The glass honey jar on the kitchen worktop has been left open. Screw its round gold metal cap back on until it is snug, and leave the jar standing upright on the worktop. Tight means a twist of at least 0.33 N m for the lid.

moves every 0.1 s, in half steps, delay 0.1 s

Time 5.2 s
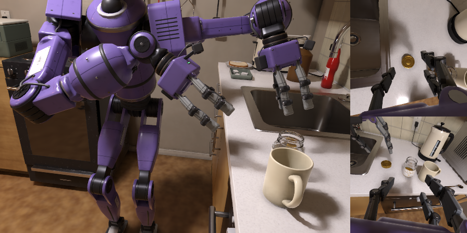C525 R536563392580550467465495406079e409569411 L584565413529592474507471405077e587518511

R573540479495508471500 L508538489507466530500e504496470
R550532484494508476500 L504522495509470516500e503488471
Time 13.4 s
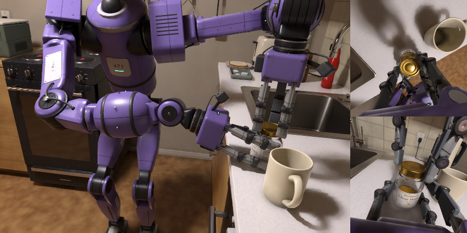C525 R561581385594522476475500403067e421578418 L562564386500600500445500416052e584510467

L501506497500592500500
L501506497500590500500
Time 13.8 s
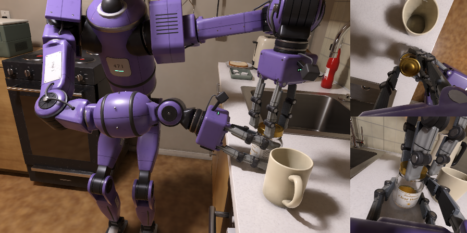C525 R561581385594523476475500403067e421578418 L563564385500600500402500478052e584511466

L499508498500592500500
L499508498500592500500
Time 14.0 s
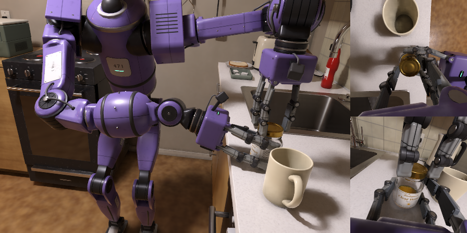C525 R561581385594522476475500403067e421578418 L562564385501600500401501513052e584511466

L499508498500592500500
L499506498500590500500
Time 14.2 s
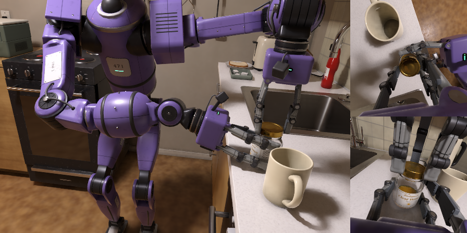C525 R561581385594522476475500403067e421578418 L562564385500600500408500538052e584511466

L499506498500590500500
L497508499500592500500
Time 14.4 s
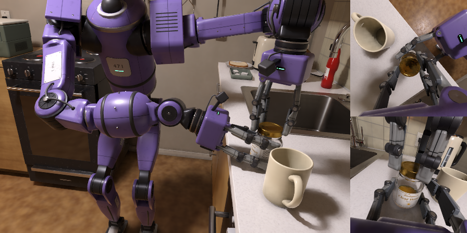C525 R561581385594523476475500403067e421578418 L562565384500600500426500567052e584511466

L497508499500592500500
L498508501500590500500
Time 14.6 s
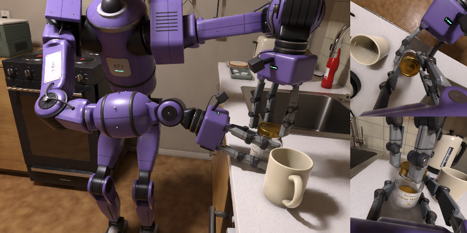C525 R561581385594522476475500403067e421578418 L562565384500600500461500592052e584512465

L498508501500590500500
L498508501500592500500
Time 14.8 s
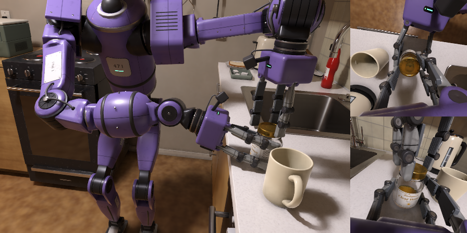C525 R561581385594522476475500403067e421578418 L562565384500600500494500600052e584512465

L498508501500592500500
L498508501500592500500
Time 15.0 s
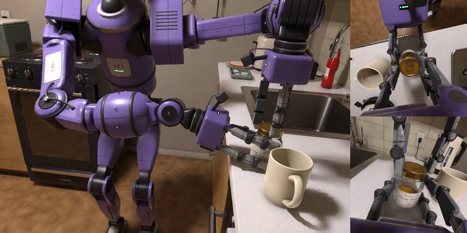C525 R561581385594523476475500403067e421578418 L562565384500600500521500598052e584512465

L498508501500586500500
L498506501500574500500
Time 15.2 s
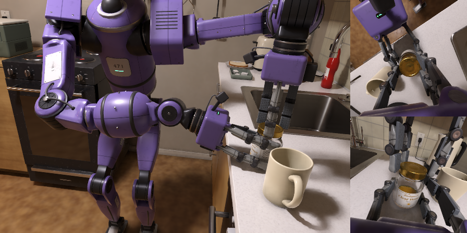C525 R561581385594523476475500403067e421578418 L561565384500600500552500585052e584513465

L501508502500560500500
L501508502500550500500
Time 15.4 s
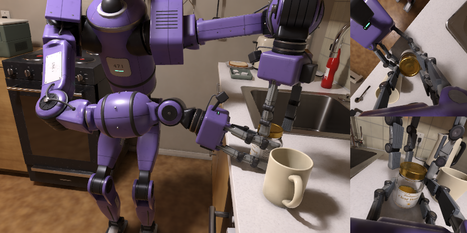C525 R561581385594523475474500403067e421578418 L561565384500600500571500570052e584513465

L501508502500540500500
L501508502500532500500
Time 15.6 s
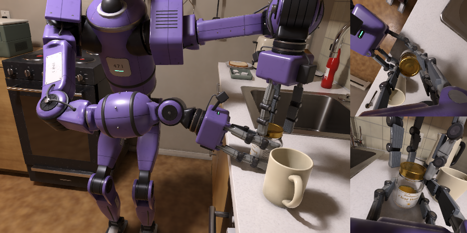C525 R561581385594523474474500404067e421579419 L561565384500600499583500556053e584513465

L501508502500522500500
L501506502
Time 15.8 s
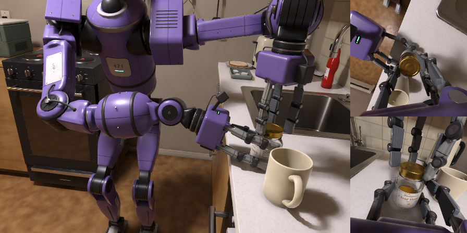C525 R561581385594523474474500404067e421579419 L561565384500600499586501551053e584514465

hold
hold
L500500500500500500500
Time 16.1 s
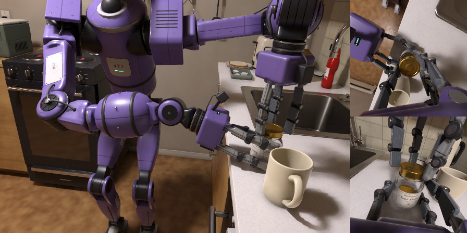C525 R561581385594523474474500404067e421579419 L561565385500600499587501549053e585514465

hold
hold
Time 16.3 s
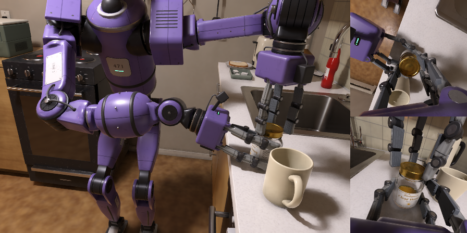C525 R561581385594522475474500403067e421579418 L561565385500600499587501550052e585514465

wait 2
R501502502500498500522 L500500500500502500517
hold
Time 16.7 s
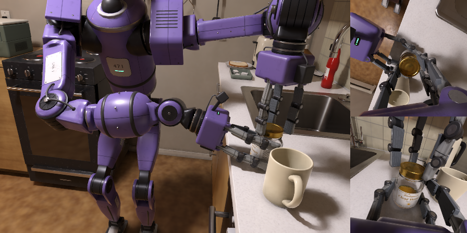C525 R561581385594522475475500403067e421578418 L561565384500600499586501550052e585514466

hold
hold
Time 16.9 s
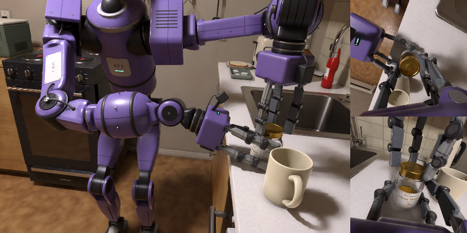C525 R561581385594523476475500403070e421578418 L561565384500600499587501550059e585514466

hold
hold
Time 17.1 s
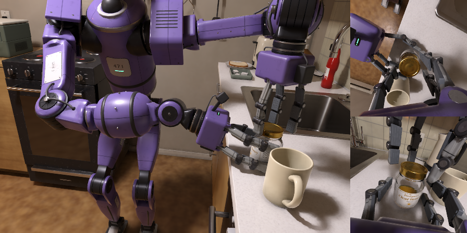C525 R561582385594523476475500403089e421578418 L561565384500600499587501550070e585514466

R490498503 L500490500500502500500
R476496506 L501474502499504498500
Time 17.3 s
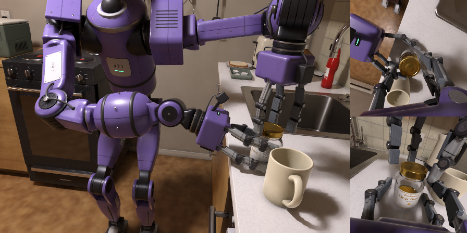C525 R561581385594523476475500403090e421578418 L561565384500600499587501549070e585514466

R460492510502500504500 L502450508493498495500
R442484515502500508500 L503428514483490489500
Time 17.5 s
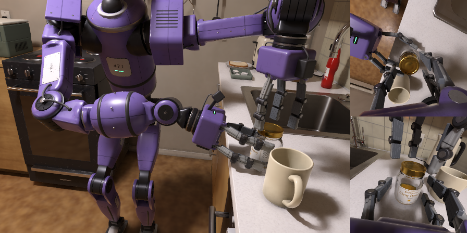C525 R556581386594524476475500403090e416579417 L562559385502600496587500549070e585515466

R434474517503500514500e443478479 L505422522472484486500
R433464518507500521500e447448465 L508432527464480483500
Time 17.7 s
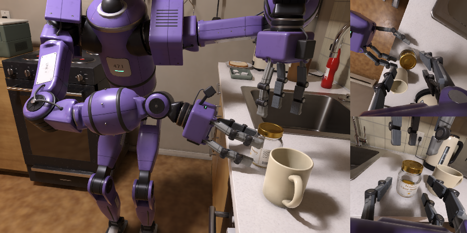C525 R550579388593527476475500403090e413579417 L562552387506599489585501553070e586516468

R443462517507498526500e463432461 L510450527464482483500
R461468512507498526500 L507468521470486487500
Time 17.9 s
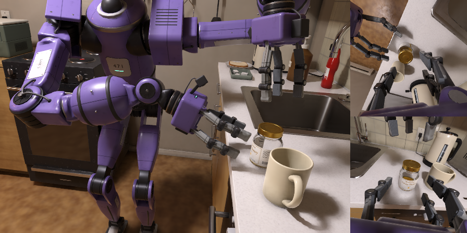C525 R543575390591535476475500403090e407575413 L563545390514596475581503559070e587520473

R480478504506500519500 L505482513482490492500
R493490499
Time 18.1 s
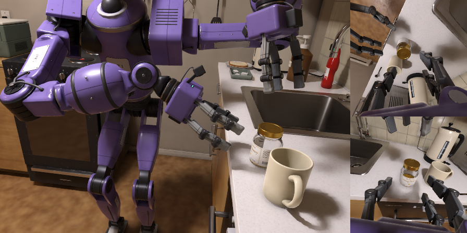C525 R539571391587544478475500403090e404568410 L563542392520592466578506562070e589524477

R497498499
hold
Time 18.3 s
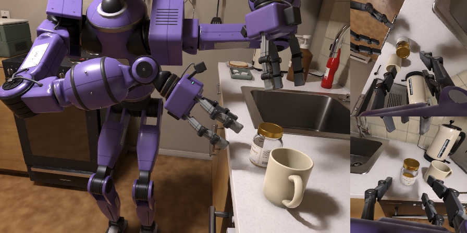C525 R539571391586546478475500403090e404565409 L564542392521592466578506563070e589525477

L498500501500500500500
hold
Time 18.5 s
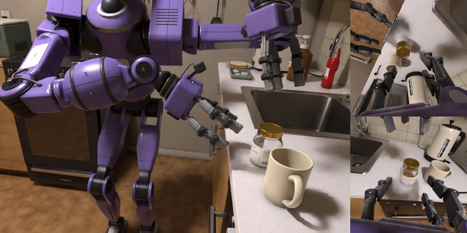C525 R539571391586546478475500403090e404565409 L564542392521592466578506563070e589525477

L500500500
hold
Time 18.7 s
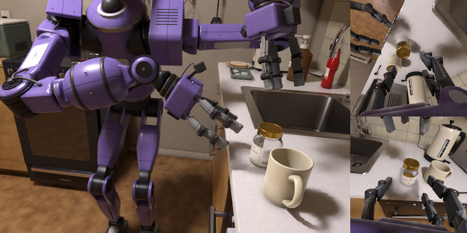C525 R539571391586546478475500403090e404565409 L563542392521592465578506563070e589525477

hold
hold
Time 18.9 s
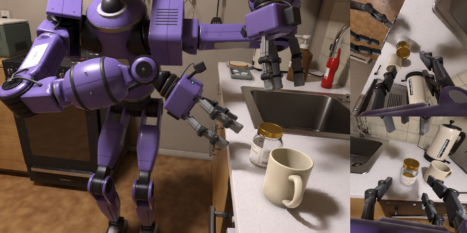C525 R539571391586546478475500403090e404565409 L563542392521592466578506563070e589525477

hold
hold
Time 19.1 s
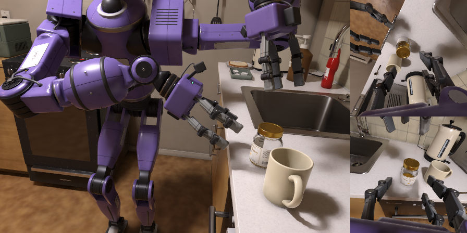C525 R539571391586546478475500403090e404565409 L563542392521592466578506563070e589525477

hold
hold
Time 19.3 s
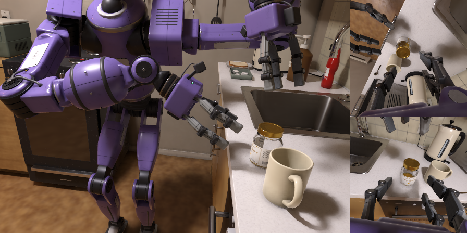C525 R539571391586546478475500403090e404565409 L563542392521592466578506563070e589525477

done
